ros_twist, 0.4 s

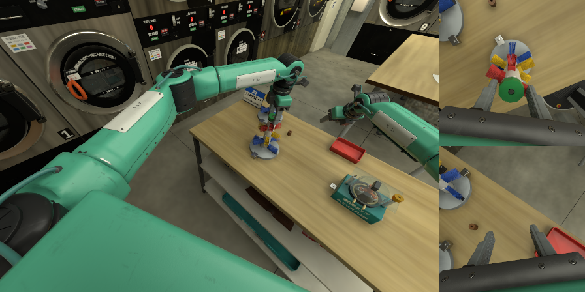R 883 -212 146, 50 21 -84, 38 -93 -1, 62. L 731 35 203, 0 -1 -100, -88 -47 0, 51. Base. Camera 130 29 651, 61 26 -75, 39 -92 0

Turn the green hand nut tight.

right_twist: {linear: {x: 0.000, y: 0.000, z: 0.000}, angular: {x: 0.00, y: 0.00, z: 0.00}}
right_gripper: {position: 0.062}
left_twist: {linear: {x: 0.000, y: -0.001, z: 0.000}, angular: {x: 0.01, y: 0.01, z: 1.97}}
left_gripper: {position: 0.051}
cmd_vel: {linear: {x: 0.000, y: 0.000}, angular: {z: 0.000}}
